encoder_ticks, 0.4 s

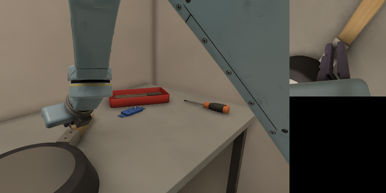R joints -45 34 -46 117 -49 -17 -102, 630 74 66, 72 -3 -69, -4 -100 0, 8. Torso joints 430. Camera 140 272 293, 68 -67 -31, -70 -71 -1
1541,2436,1527,3379,1496,1851,887,8,430

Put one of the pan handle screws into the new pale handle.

1537,2457,1517,3381,1524,1826,883,0,430
